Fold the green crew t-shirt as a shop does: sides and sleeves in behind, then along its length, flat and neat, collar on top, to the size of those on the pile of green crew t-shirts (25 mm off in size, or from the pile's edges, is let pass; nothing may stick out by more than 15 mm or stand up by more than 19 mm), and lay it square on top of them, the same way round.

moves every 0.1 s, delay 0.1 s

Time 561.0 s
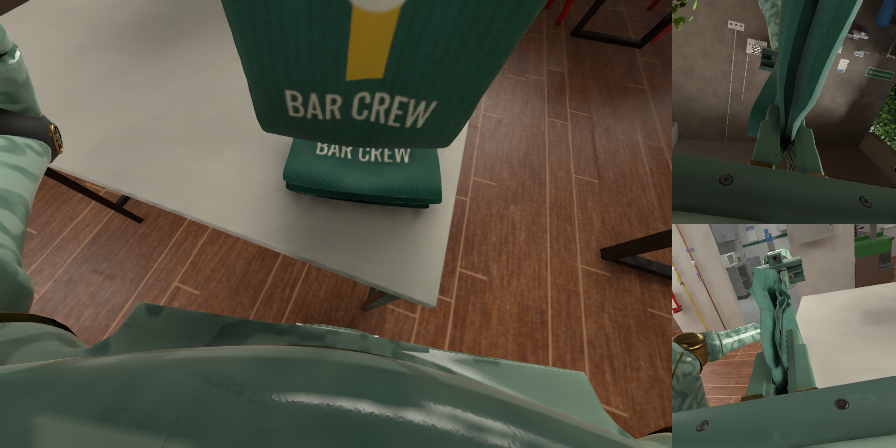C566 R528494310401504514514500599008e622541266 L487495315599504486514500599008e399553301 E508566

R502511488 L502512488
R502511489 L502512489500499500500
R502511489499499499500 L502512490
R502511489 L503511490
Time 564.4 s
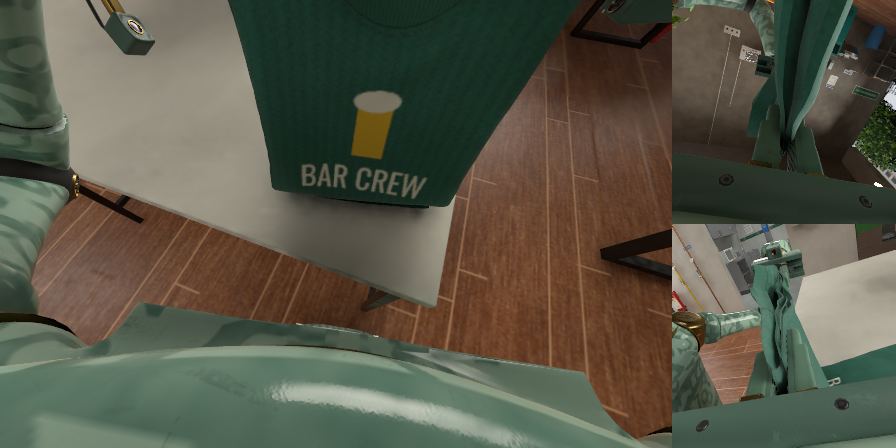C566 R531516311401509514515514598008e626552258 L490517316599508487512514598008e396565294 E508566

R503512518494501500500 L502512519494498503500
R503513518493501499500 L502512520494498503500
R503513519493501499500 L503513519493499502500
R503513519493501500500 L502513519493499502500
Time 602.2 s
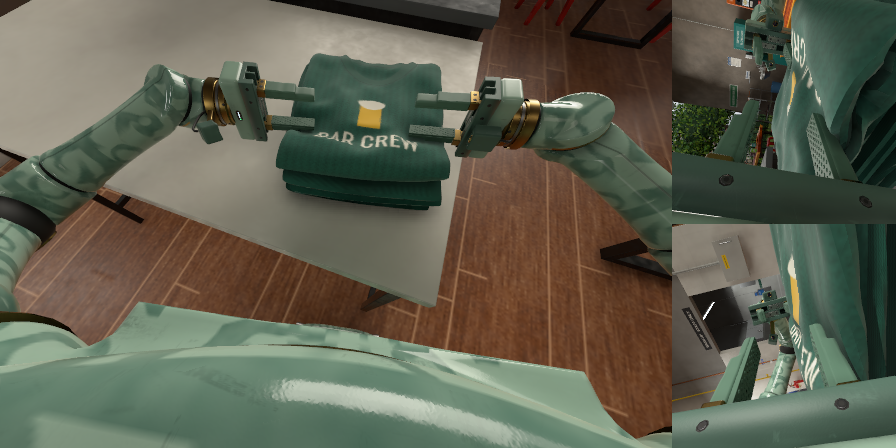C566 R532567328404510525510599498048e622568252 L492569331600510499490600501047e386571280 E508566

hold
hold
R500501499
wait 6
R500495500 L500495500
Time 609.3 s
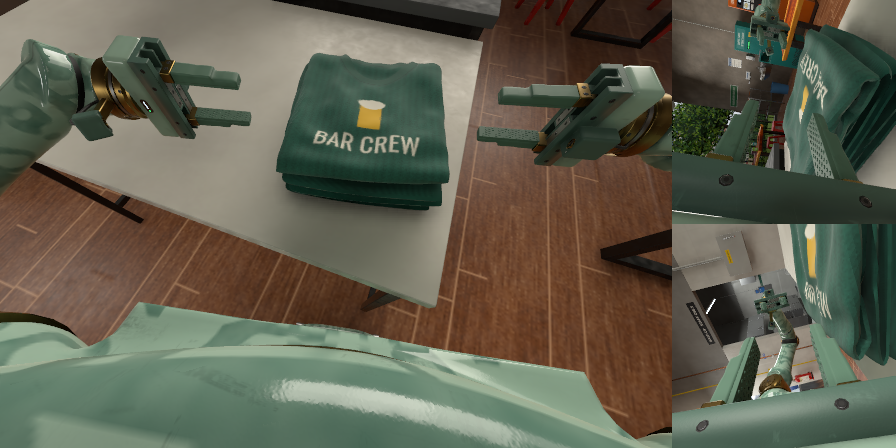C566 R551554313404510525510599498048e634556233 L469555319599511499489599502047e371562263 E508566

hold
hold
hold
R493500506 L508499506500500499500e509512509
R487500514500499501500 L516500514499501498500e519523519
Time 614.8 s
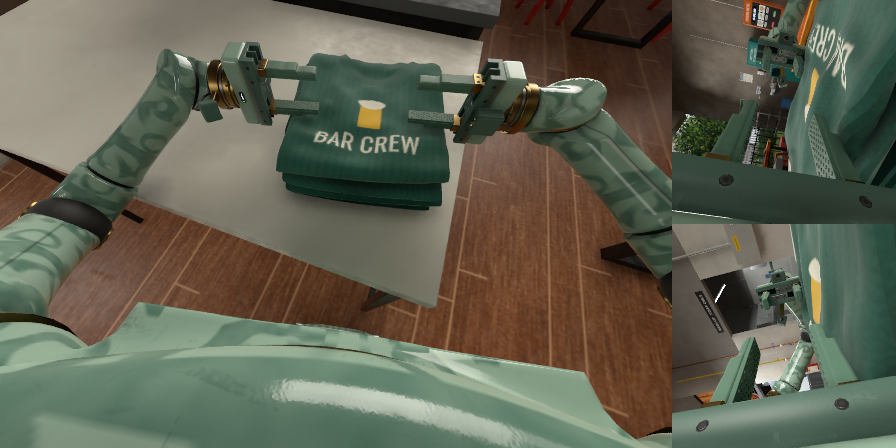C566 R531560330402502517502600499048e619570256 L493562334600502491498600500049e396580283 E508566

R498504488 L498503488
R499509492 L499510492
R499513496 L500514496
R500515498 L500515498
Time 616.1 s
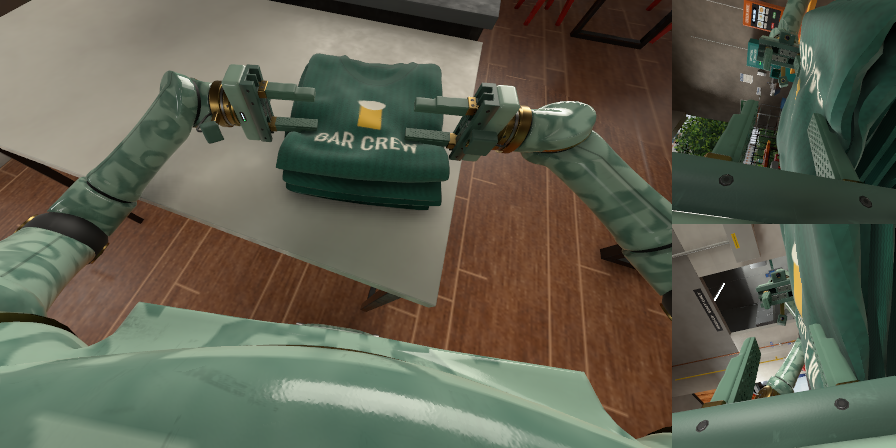C566 R530565326402502517502600500048e619572253 L493567330600502490498600500049e395582279 E508566

R499481493 L499482492
R498487489 L498487488
R498495487 L498494487
R498503488 L498503488
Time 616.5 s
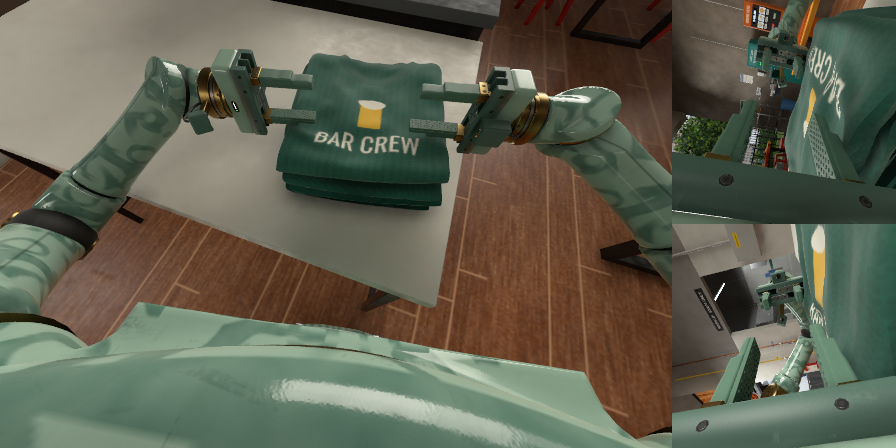C566 R530560322402502517502600500048e622570251 L492562326600502491498600500049e392580278 E508566

R499510491 L499510491
R500514496 L500514496
R500515498 L500515499
R500512499 L500513500
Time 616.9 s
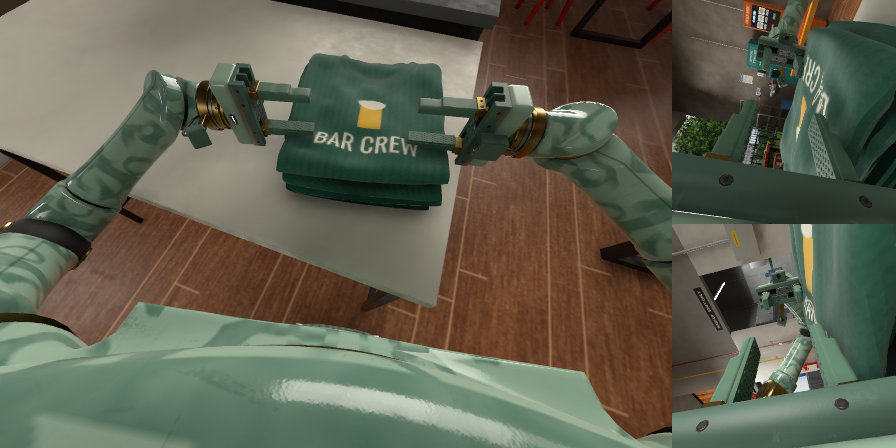C566 R529564320402502517502600500048e622572249 L492566324600501491499600500049e392583275 E508566

R500510499 L500509500
L500505499
hold
hold
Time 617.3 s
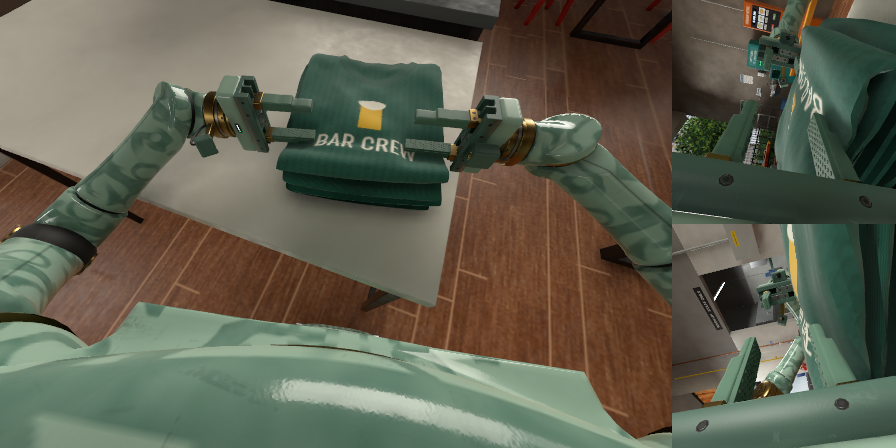C566 R529567320402501517501600500047e621573248 L492569324600501491499600500048e392584275 E508566

R500503500 L500503500
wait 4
R500496500 L500496500
R500489500 L500489499
R500484497 L499484496
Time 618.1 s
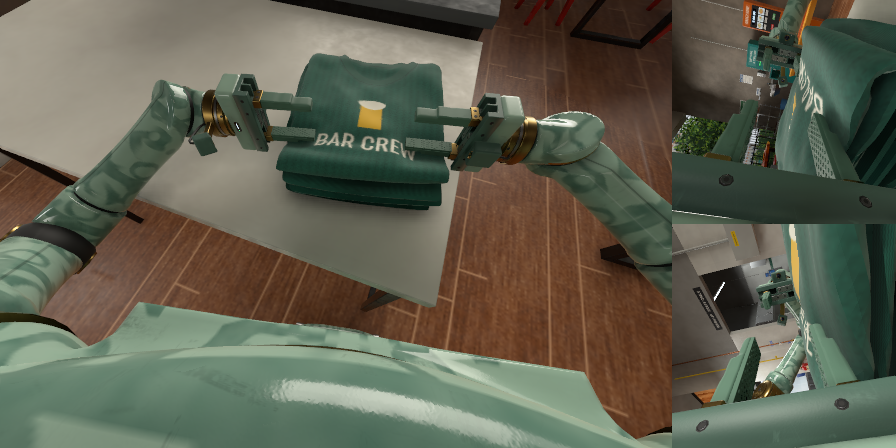C566 R529565320402502517502600500048e622572248 L492567324600502490498600500049e392583275 E508566

R499482493 L499482493
R498486489 L499487489
R498494487 L498495486
R498504488 L498503488
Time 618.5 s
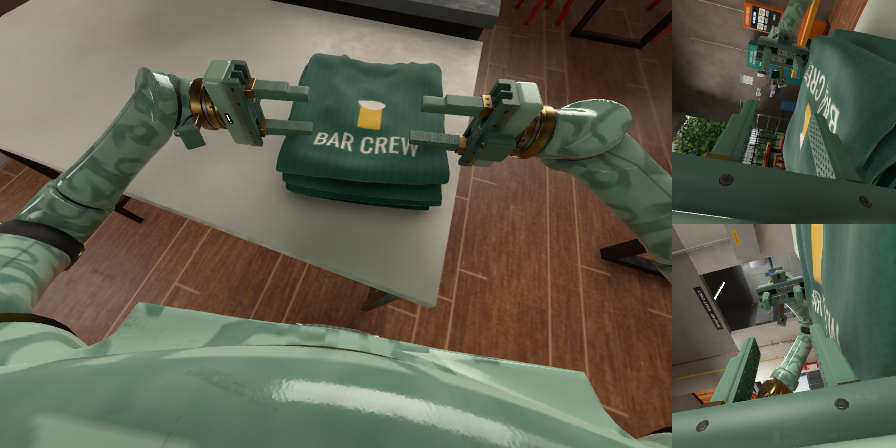C566 R529560316402502517502600500048e624570247 L491562320600502491498600500049e389580274 E508566

R499510491 L499509491
R500514496 L500514496
R500514499 L500515499
R499512499 L500513500
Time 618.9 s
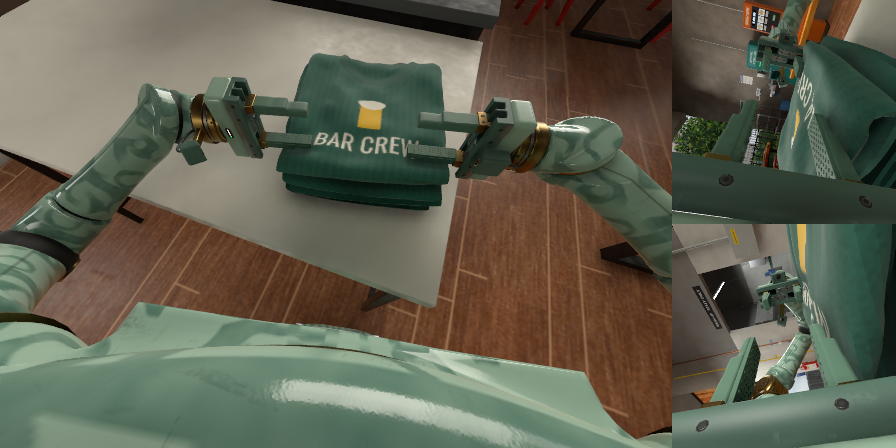C566 R529565314402502517502600500048e624572244 L491567318600501491499600500049e388582271 E508566

R500510499 L500510500
hold
R500503500
L500503500
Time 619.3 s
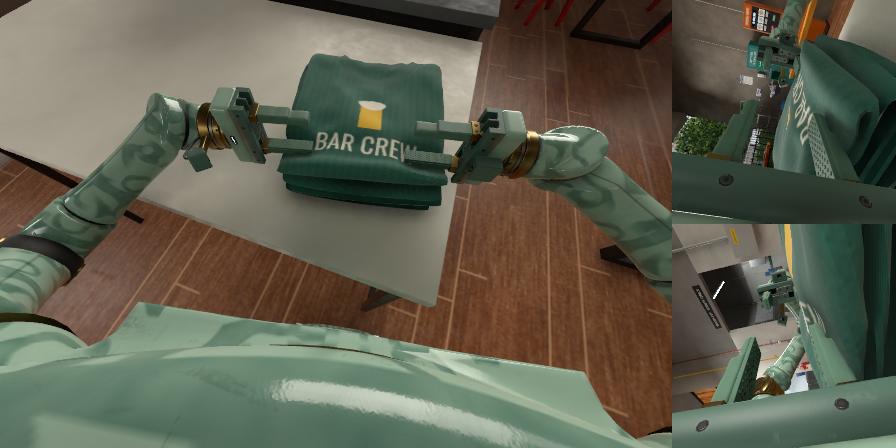C566 R529567314402501517501600500047e623573244 L491569318600501491499600500048e389583271 E508566

R500502500 L500502500
R500496500 L500496500
R500489500 L500489499
R499483497 L500484497
R499481494 L499482493
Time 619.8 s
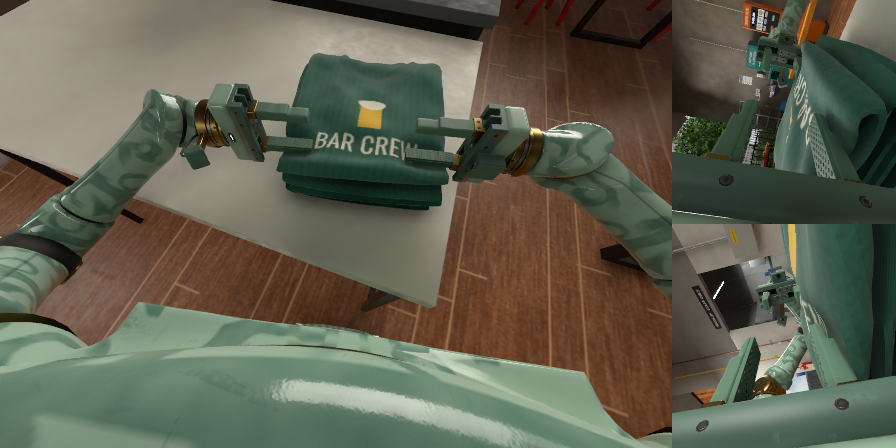C566 R528563313402502517502600500048e624571244 L491565317600502491498600500049e388581271 E508566

R499487489 L498487489
R499495487 L498494487
R498503488 L499503488
R499509492 L499510492
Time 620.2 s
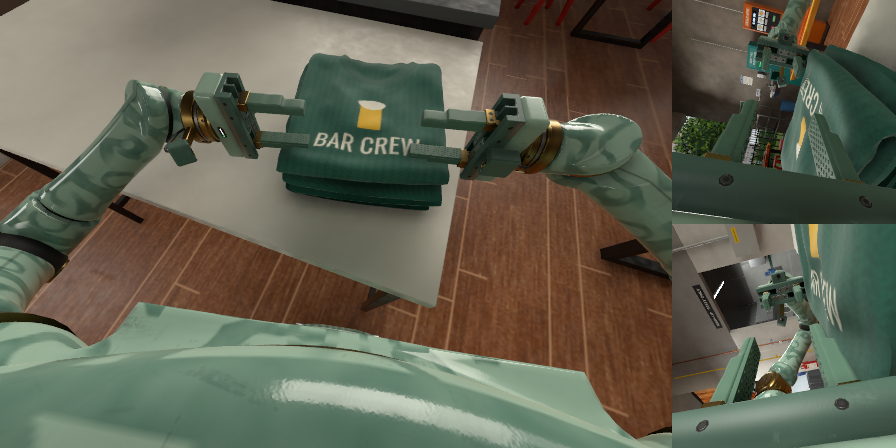C566 R528560309402502517502600500048e626569242 L490562313600502491498600500049e385580269 E508566

R499514496 L499514496
R500515499 L500515498
R500513500 L500512500
R500509500 L500510500
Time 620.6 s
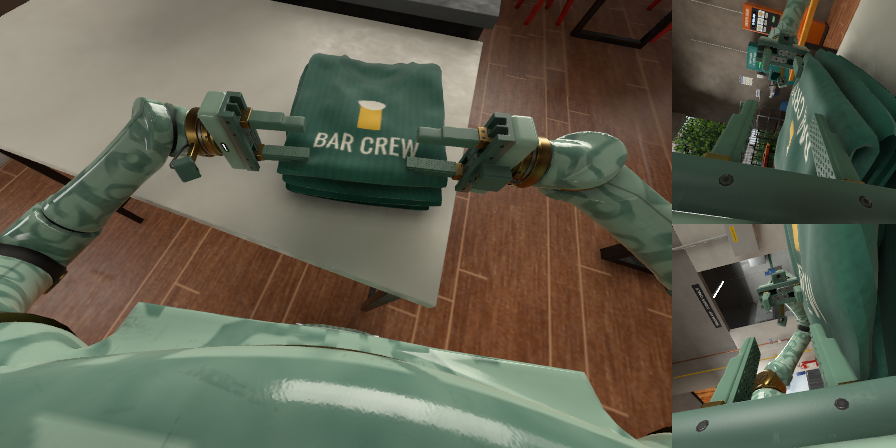C566 R528565308402502517502600500048e625571240 L490568312600501491499600500049e386583266 E508566

R500506499
hold
L500504500
hold
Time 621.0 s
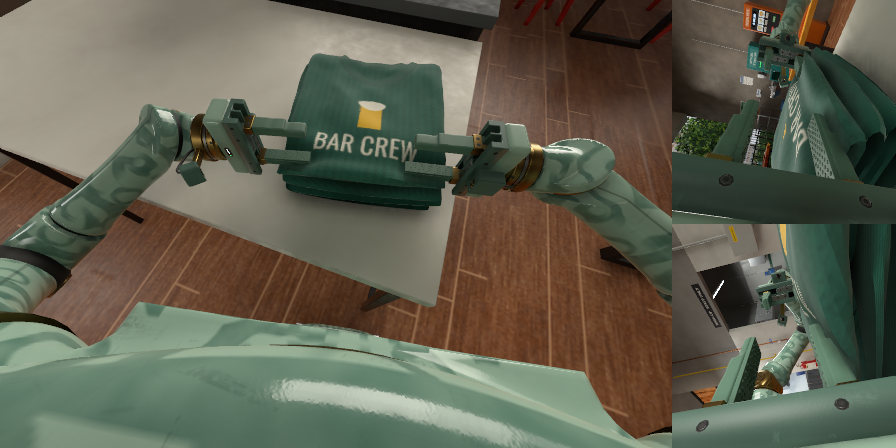C566 R528567308402502517502600500047e625572240 L490569312600501491499600500048e386583266 E508566

hold
R500497501 L500498500
R500492501 L500493500
R500487501499499500500 L500488500
R500484500 L500484500500500501500
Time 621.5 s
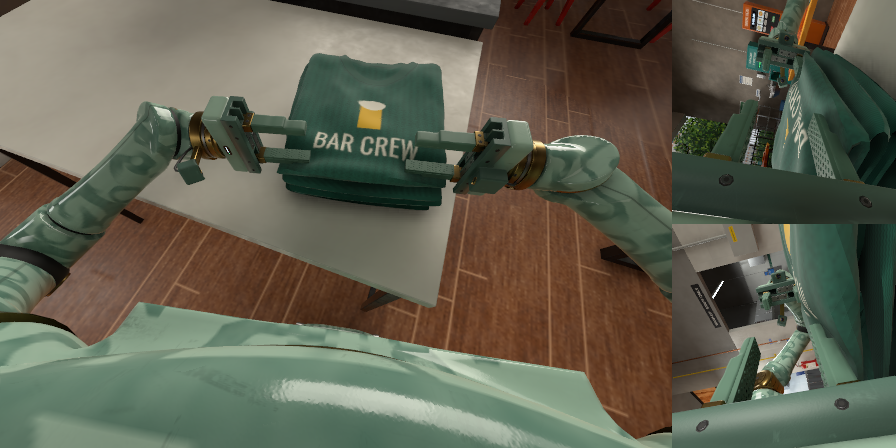C566 R528565308401502517502600500048e626570241 L490567312600501491499600500049e385582267 E508566

R500484501 L500484500
R500486503 L501486502
R501489508 L501489508500501500500
R502492515 L502491515
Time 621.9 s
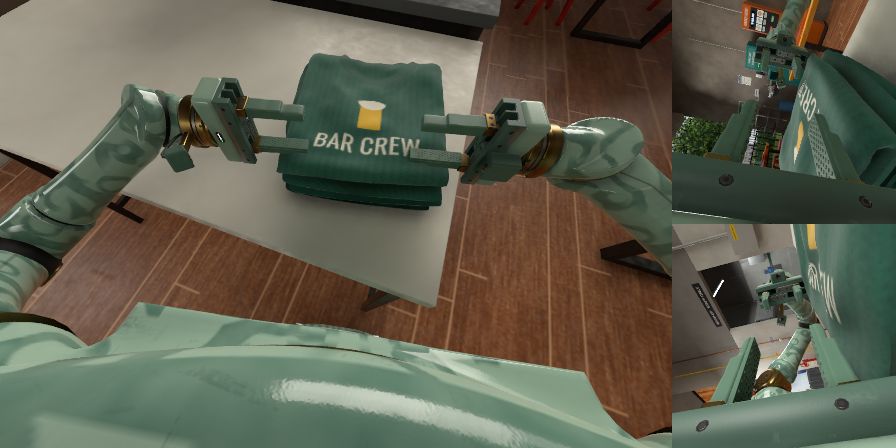C566 R528558310401502516502600499048e626568244 L490560314599503490497600500049e385579271 E508566

R503495525 L503493524
R504496531 L504495531
R505497532 L504497533
R504499529 L504498530
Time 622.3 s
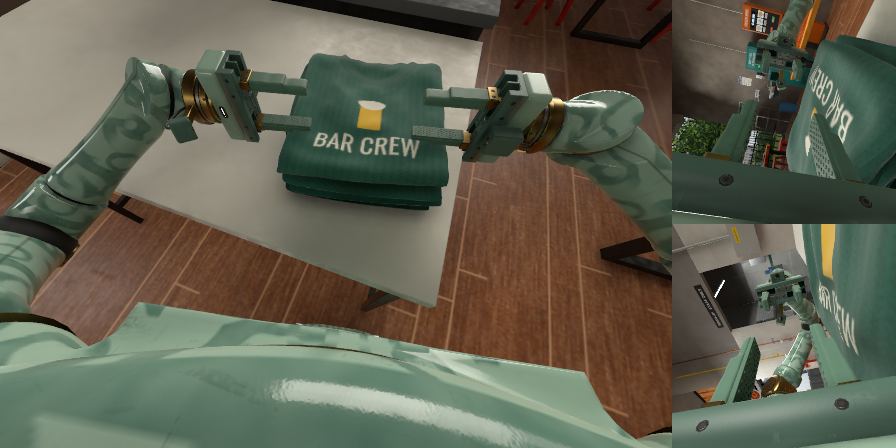C566 R530557322401502516502600499048e622569252 L492558326599502489498600500049e392579280 E508566

R504500527 L504499527
R504500525 L503500525
R503501523 L503501522
R502501520 L502501520
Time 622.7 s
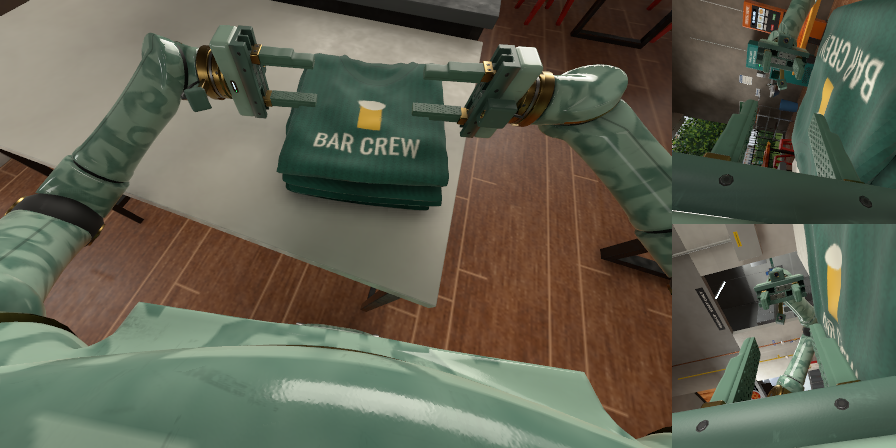C566 R531557333401502516502600499048e617569260 L493559337599502489498600500049e398578286 E508566

R502501517 L502501517
R502501513 L502502514
R501500507 L501501508
L500500502
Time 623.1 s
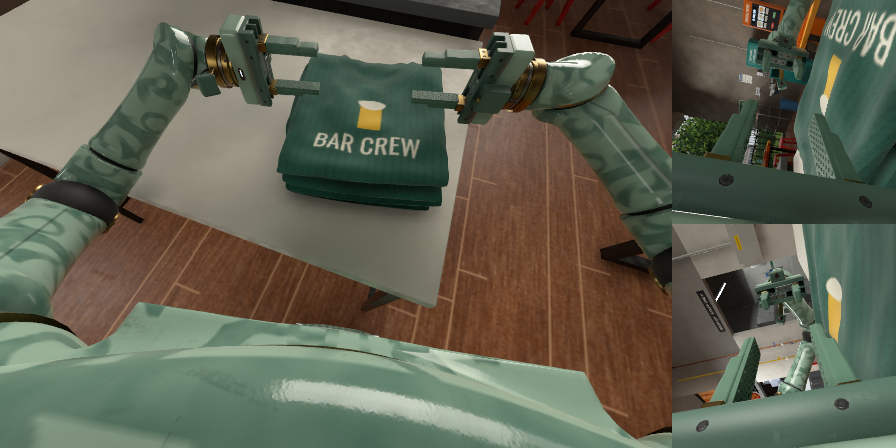C566 R532557338401502516502600499048e614569263 L494559343599502490497600500049e402577290 E508566

hold
hold
hold
Le493491501
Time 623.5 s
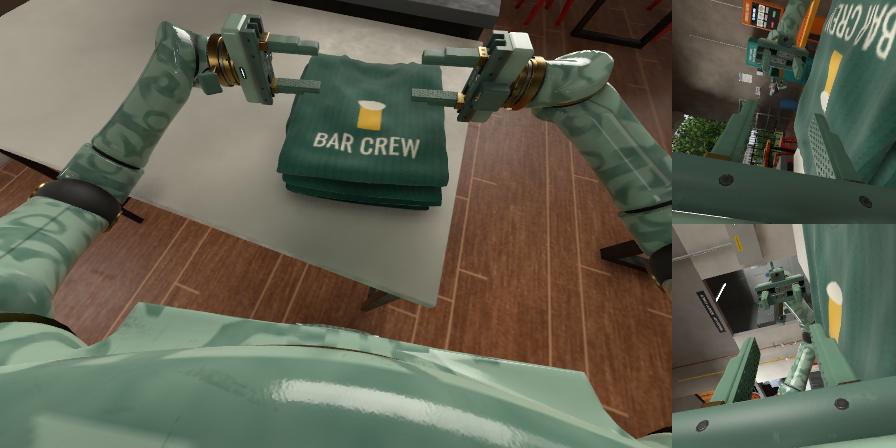C566 R532557338401502516502600499048e615569263 L494559343599503490497600500049e402577290 E508566

Le488484503
Le487481504
Le489483503
hold
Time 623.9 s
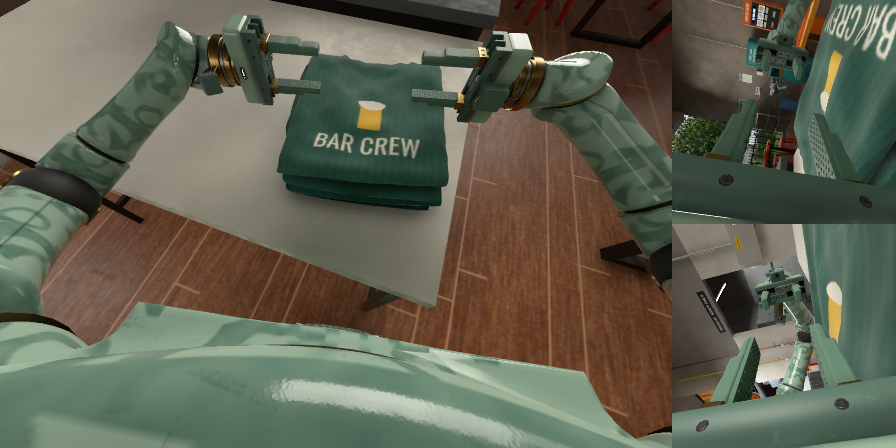C566 R532558339401502516502600499048e614569263 L494560343599503490497600500049e397571291 E508566

hold
hold
R501503500 L500503500
R501506500 L500506500
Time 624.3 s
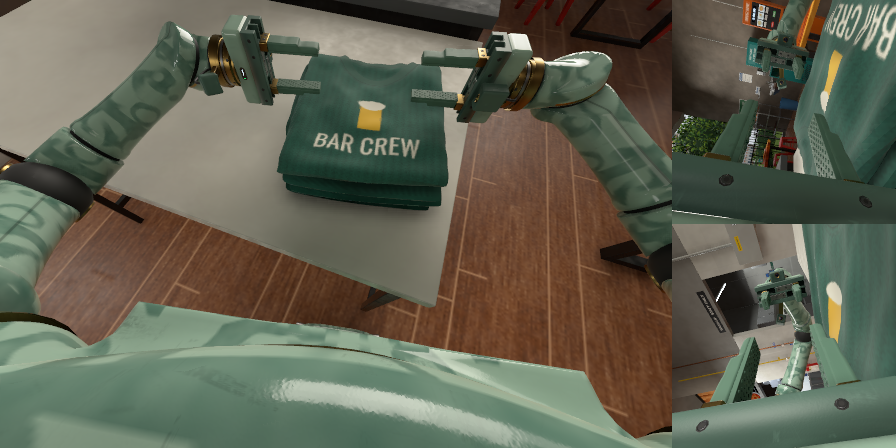C566 R532558339401502516502600499048e614569264 L494560343599503490497600500049e396570291 E508566

R500509500 L500509500e503510497
R500511500 L500511500501499500500e505512496
R500512500 L500513500e505512495
R500511500501501500500 L500512500e505511495
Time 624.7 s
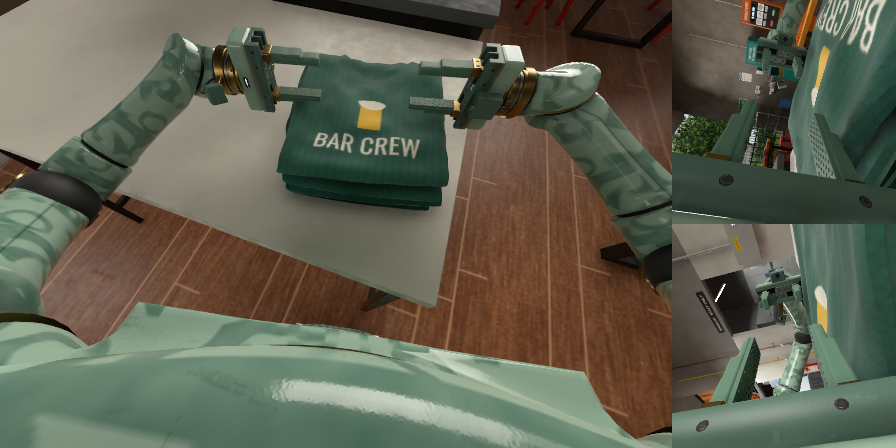C566 R532563339401502516502600499048e614571263 L494566343600503491497600501049e398574290 E508566

R500511499 L500511499500500499500e505510496
R500508500 L500508500e505508497
R500504500 Le503505498
hold
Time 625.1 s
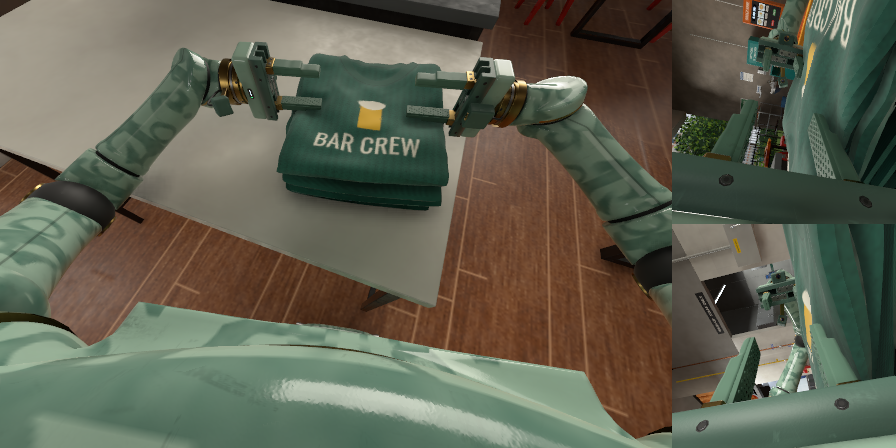C566 R532566339401502517502600500048e613572262 L494568343600502491498600501049e400578289 E508566

L500501499
hold
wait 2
R500501499 L500501500
R500502499 L500502500
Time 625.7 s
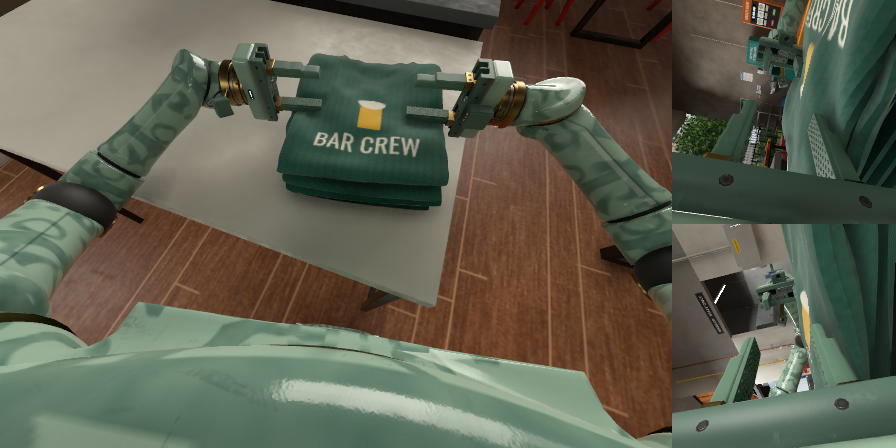C566 R532566339401502517502600500048e613572262 L494568343600502491498600501049e400578288 E508566

hold
R500501500 L500502500
R500502500 L500503500
hold
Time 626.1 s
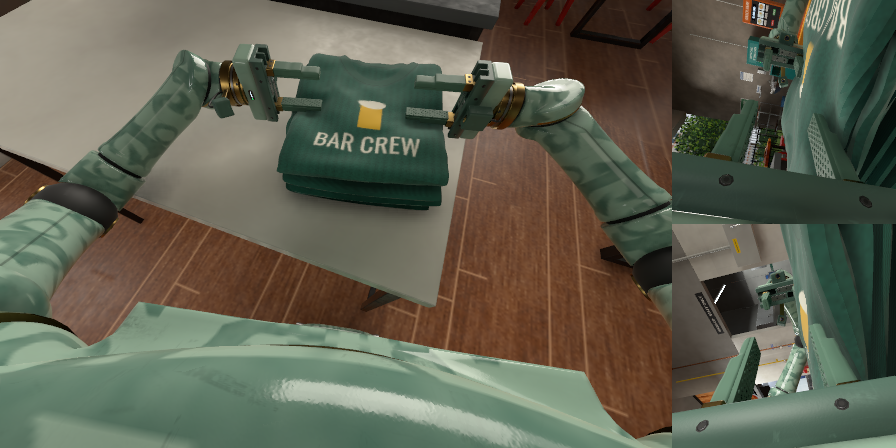C566 R532567339401502517502600500048e613573262 L494569343600502491498600501048e400578289 E508566

R500502500 L500503499
R500503500
L500503500
hold
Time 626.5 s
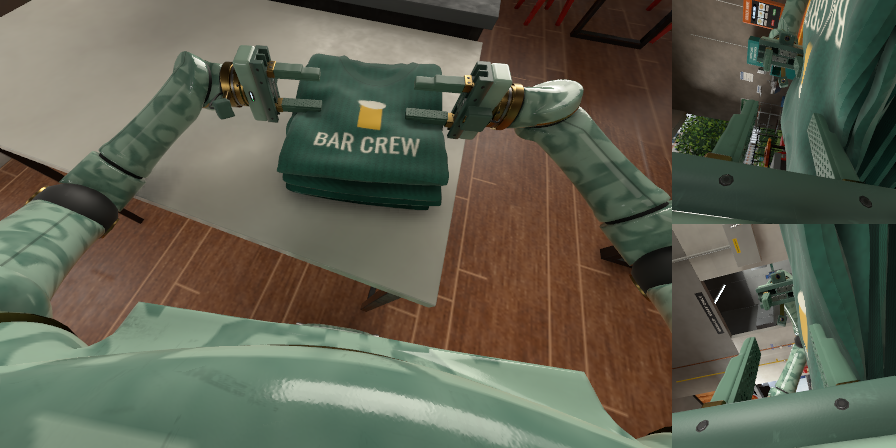C566 R532567339401502517502600500047e613573262 L494569343600501491499600501048e400579289 E508566

hold
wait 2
R500495500 L500496500e501501500
R500488501 L500488500e503502501
R501483503 L500483502e504498504
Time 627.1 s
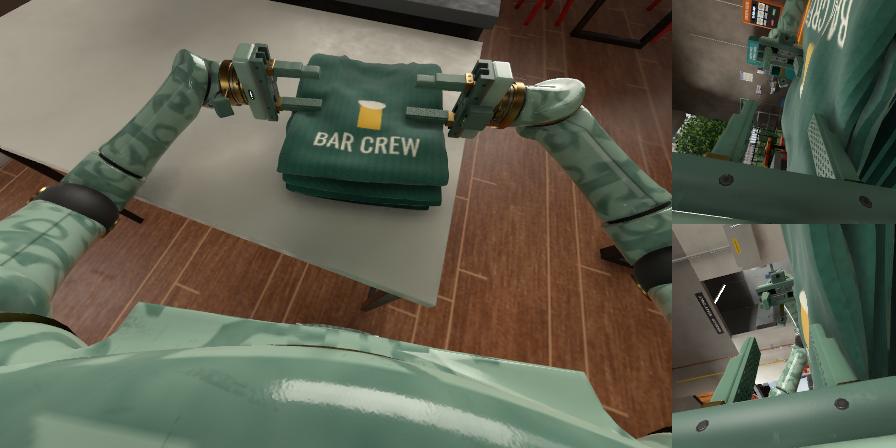C566 R532565339401502517502600500048e613572262 L494567343600502491498600501049e401579288 E508566

R501481505 L500481505
R501486510 L501486510
R501495513 L502495514e512499509
R502504512 L502504512e514505505
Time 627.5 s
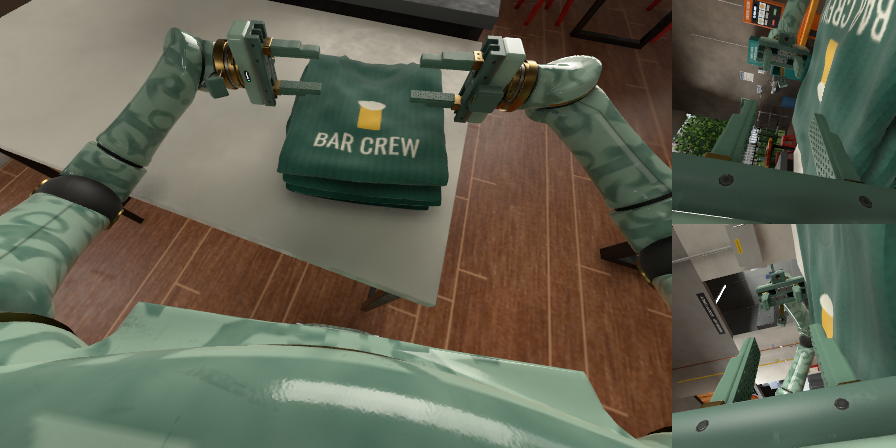C566 R533560343401502517502600500048e612569266 L495562347600502490498600501049e404577292 E508566

R501509507 L501509507e511508501
R500513503 L501513503
R500514501 L500515501
R500512499 L500513499
